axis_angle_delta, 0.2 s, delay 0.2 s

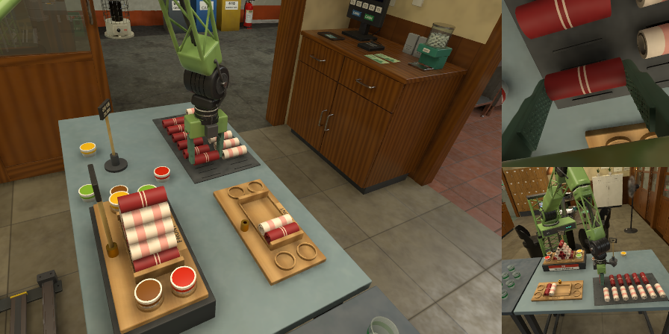R 863 84 41, 0 0 -100, 89 -45 0, 77. Base. Camera 255 -402 595, 70 38 -60, 53 -84 9

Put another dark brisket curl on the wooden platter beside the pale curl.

position: -2.6 -8.3 3.1; rotation: 0.09 -0.02 -1.00 0.5; gripper: 7.5
base: 0.0 0.0 0.0
